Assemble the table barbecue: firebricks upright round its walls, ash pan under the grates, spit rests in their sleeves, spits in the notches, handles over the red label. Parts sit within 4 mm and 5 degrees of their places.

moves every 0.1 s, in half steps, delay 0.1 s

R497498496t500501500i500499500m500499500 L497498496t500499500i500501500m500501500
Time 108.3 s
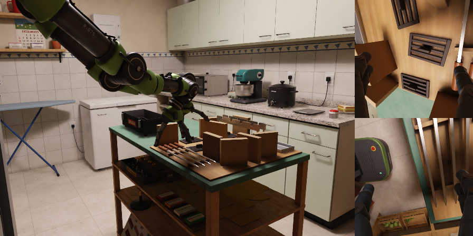C512 R496583531500600500592500538126t500425646i512574647m488574647e461505472 L522579577544588518419548466126t500575645i512426647m488426647e432517539

R512502490509504496500t500509500i500491500m500491500 L497496496505508496500t500491500i500509500m500509500
R532508478523512491500t500512500i500488500m500488500 L496494495509520487500t500488500i500512500m500512500
R551508459535518484500t500511500i500489500m500489500 L493492492515530481500t500489500i500511500m500511500
R561502444541520481500t500510499i500490499m500490499 L489490487518538478500t500489500i500511500m500511500
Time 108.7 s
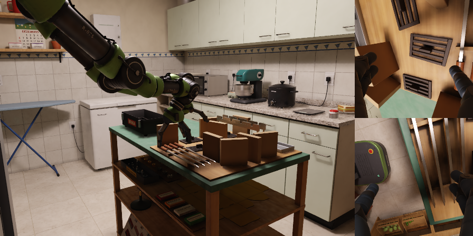C512 R499584530502600506593496535112t500435646i512563647m488563647e460508469 L522579577548586518419551472112t500565646i512436647m488436647e431518539

R566490426543520477500t500511500i500489500m500489500 L486486484521540477500t500489500i500511500m500511500
R568478413544520476500t500511500i500489500m500489500 L482482482522542480500t500489500i500511500m500511500
R571468399541518474500t500512500i500488500m500488500 L479480480524540481500t500489500i500511500m500511500
R574460388539518473500t500511500i500489500m500489500 L477478479524540481500t500489500i500511500m500511500
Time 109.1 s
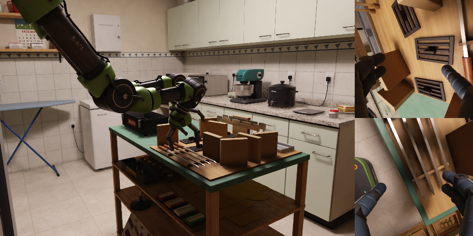C512 R510583520516595528595478522086t500447646i512551647m488551647e455523451 L521577575561578514422562495087t500553646i512449647m488449647e421526535

R578460381532516474500t500511500i500489500m500489500 L474478477523542482500t500489500i500511500m500511500
R582466378525514477500t500511500i500488500m500488500 L470476475524542483500t500489500i500511500m500511500
R588478379515510481500t500512500i500488500m500488500 L467476472524542483500t500489500i500512500m500512500
R593494382501508485500t500512500i500488500m500488500 L465476468525542486500t500488500i500512500m500512500
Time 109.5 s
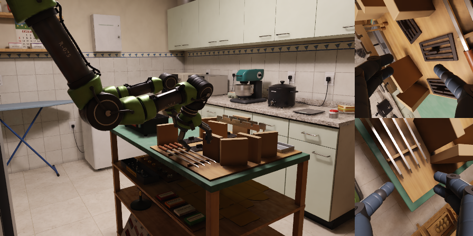C512 R523577502531586541592463509059t500461646i512538647m488538647e449532435 L517573571571570509430569520061t500540646i512461647m488461647e411532531

R596510385490504486500i500493500m500493500 L464476465525542486500t500488500i500512500m500512500
R595520387480500487500t500509498i500493499m500493499 L462476464525542486500t500495499i500504499m500504499
R592526383470498489500t500504500i500496500m500496500 L461476462524542488500t500485495i500512497m500512497
R587526381464496490500t500507498i500494499m500494499 L458476460524542488500t500495499i500504499m500504499
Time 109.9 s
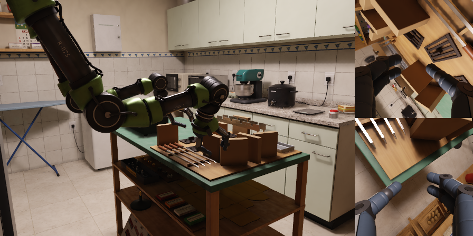C512 R538578484538585537589456509038t500473645i512528647m488528647e453532430 L512570566577564501443569544038t500528645i512473646m488473646e401536526

R583522376461494493500t500515495i500488497m500488497 L457476457525542491500t500489497i500509498m500509498
R575520372460492495500t500504499i500496499m500496499 L455478456525542491500t500503502i500498501m500498501
R569516367458490498500t500496502i500502501m500502501 L456478455528542490500t500505502
R564512364457488500500 L455478452528542490500
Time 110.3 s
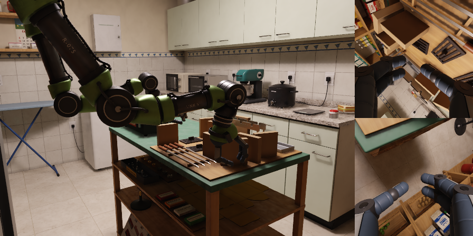C512 R551583464540589521587456521021t500482643i512520645m488520645e461528429 L506566559579560491459564565025t500520644i512478645m488478645e391539522

R557506361457486505500 L455476452528542490500i500498501m500498501
R549502359456486506500 L456474450528542490500
R542496355459486510500 L456474450530542491500
R536490354460486513500 L456472450530540491500
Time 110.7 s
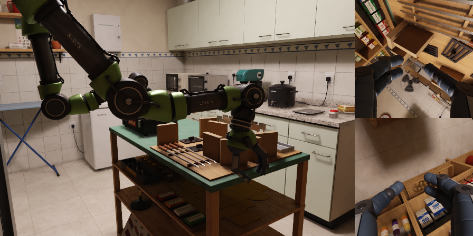C512 R560584442537593503586465537032t500475646i512524647m488524647e470523426 L499563552579558482479555581033t500525646i512475647m488475647e381541518

R529484353462486516500 L456472450530540491500
R521480351464486517500 L456470450530540491500
R513476349469486520500 L458470451531538492500
R506474350475488521500 L458470451532538490500
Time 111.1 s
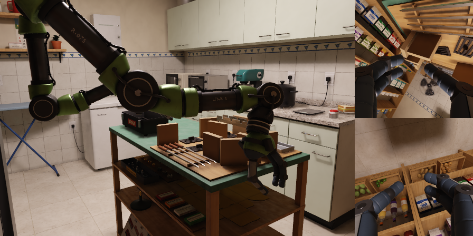C512 R565582418529595487585480549032t500475646i512524647m488524647e477518422 L492558544577558474500541591033t500526646i512475647m488475647e371541514

R497474350482490522500 L458470451532538490500
R488476350489492521500 L457470453533538488500
R479478349496494521500 L459468454533536488500
R473480348501496519500 L459466454533536488500
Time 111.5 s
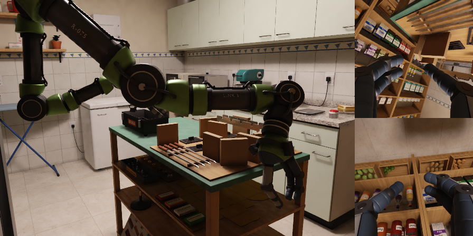C512 R565579394519596480583495555032t500475646i512524647m488524647e482513415 L486554536574559469521523595033t500526646i512475647m488475647e362541511

R470482349505496516500 L461466453534534486500
R466482349506498514500 L461464455534534486500
R463484350506498510500 L462466456534534486500
R458484352507498508500 L462464456535534484500
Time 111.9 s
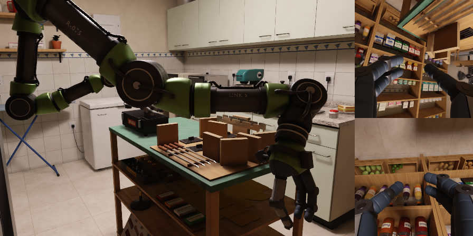C512 R560576371510598483583501556032t500475646i512524647m488524647e484512404 L480549529572560467540504592033t500526646i512475647m488475647e353539509

R452484353505498507500 L462464456535534484500
R450482354506498505500 L461462457536532483500
R446482357504498505500 L463462458534530482500
R441480359505498503500 L465460459535530480500
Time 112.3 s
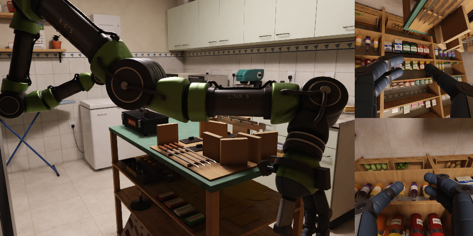C512 R553574348506599488582502557032t500475646i512524647m488524647e482511393 L474543521571561465555482582033t500526646i512475647m488475647e345537508

R435478360 L472466467527524483500
R432478363504500502500 L482478479517516489500
R428478366504500502500
R424476368
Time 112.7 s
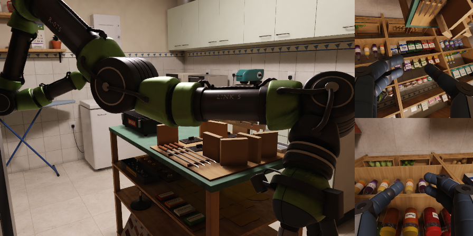C512 R543572326505599490581501558032t500475646i512524647m488524647e478510382 L470538517572560465562467571033t500526646i512475647m488475647e338534508

R419474370503500499500
R415472372
R409470376
R405468379499500497500
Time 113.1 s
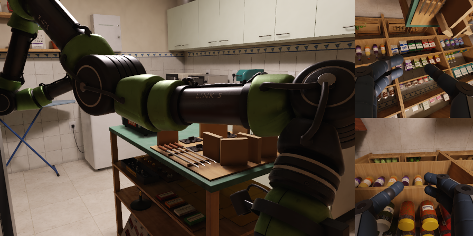C512 R531568305505600492581500558032t500475646i512524647m488524647e473509372 L471538516572560465562466570033t500526646i512475647m488475647e337534508

R421472405
R447482441
hold
hold
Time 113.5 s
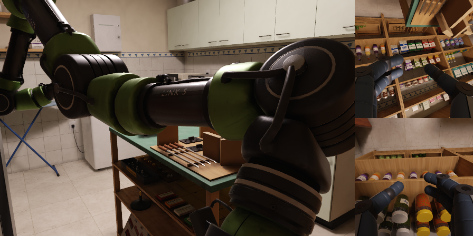C512 R520564291506600492581499558032t500475646i512524647m488524647e467509365 L470538516572560465562466570033t500526646i512475647m488475647e337534508

hold
hold
hold
hold
R496496500
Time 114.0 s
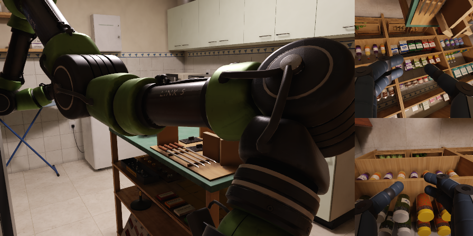C512 R519564291506599492581500558032t500475646i512524647m488524647e467509364 L471538516572560465562466570033t500526646i512475647m488475647e338534508

R495494502 L493498501
R495494502
hold
hold
